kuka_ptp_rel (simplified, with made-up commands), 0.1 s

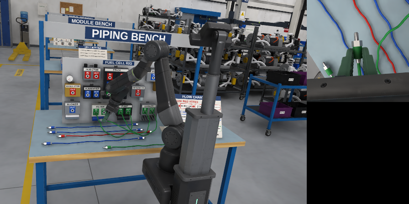R joints -38 30 96 17 35 -38, 472 287 136, 17 34 -92, 90 -44 0, 15. Torso joints 489. Base. Camera -1044 588 753, 89 -35 -30, -34 -94 11

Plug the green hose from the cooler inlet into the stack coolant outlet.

PTP_REL {A1 1.04, A2 -0.50, A3 -0.32, A4 -1.94, A5 0.25, A6 4.49}
GRIP(0.3)
